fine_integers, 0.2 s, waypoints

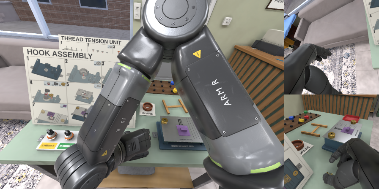R 332 -152 48, 53 -32 -79, -33 -93 16, 15, tips 15 26 125, 15 68 125, 7 43 75, -10 40 66, -21 39 59. L 419 370 312, 0 0 -100, -100 0 0, 96, tips 15 12 123, 21 -106 124, 4 -106 125, -13 -107 122, -28 -104 102. Base. Head -29 32. Camera 153 -41 415, 65 -41 -64, -48 -87 8
33168,-15154,4781,27197,-3899,8749,1526,1468,2556,12476,1520,6828,12512,667,4336,7452,-973,4025,6625,-2140,3923,5937,41877,37045,31177,22213,-22182,-24,9600,1507,1198,12309,2109,-10566,12423,399,-10620,12530,-1253,-10688,12155,-2813,-10438,10221,0,0,0,-5051,5597

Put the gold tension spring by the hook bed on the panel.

33078,-15157,4150,27090,-5861,10405,1489,1485,2564,12477,1504,6816,12589,663,4345,7471,-975,4029,6641,-2097,3933,5911,41853,37038,31193,22222,-22194,-25,9600,1507,1198,12309,2109,-10566,12423,399,-10620,12530,-1253,-10688,12155,-2813,-10438,10221,-4,-3,-1,-4911,5622
